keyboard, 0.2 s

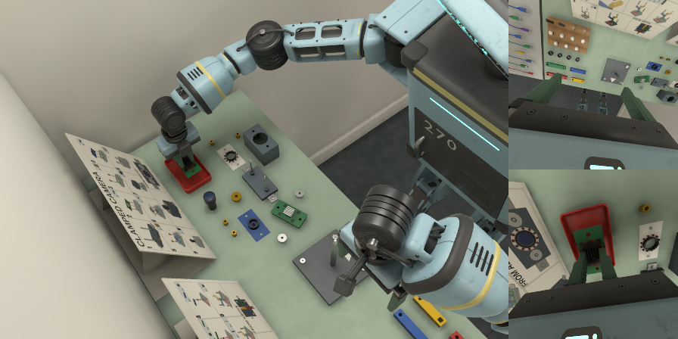R -307 1138 806, 0 100 0, 81 0 58, 23. L 120 803 305, 0 100 0, -58 0 81, 110. Base. Camera 1208, -8 83 55, 100 9 0

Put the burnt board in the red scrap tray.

R> a2 f17 w1 x12
